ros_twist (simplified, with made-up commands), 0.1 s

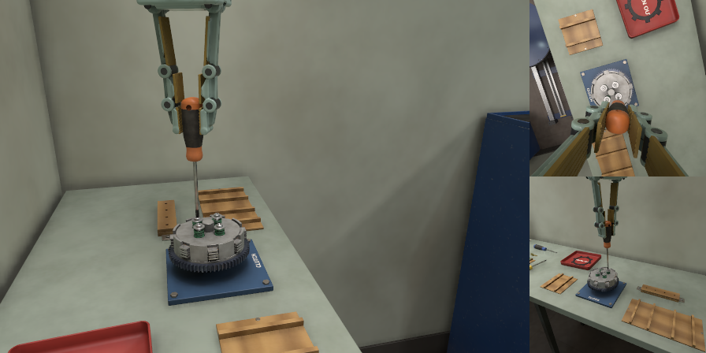R 819 -17 271, 0 0 -100, 96 27 0, 31. Base. Camera 429 524 395, 42 -85 -32, -90 -44 0

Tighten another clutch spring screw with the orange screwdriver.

twist: {linear: {x: 0.002, y: -0.003, z: -0.009}, angular: {x: 0.00, y: 0.00, z: 0.00}}
gripper: {position: 0.021}
cmd_vel: {linear: {x: 0.000, y: 0.000}, angular: {z: 0.00}}
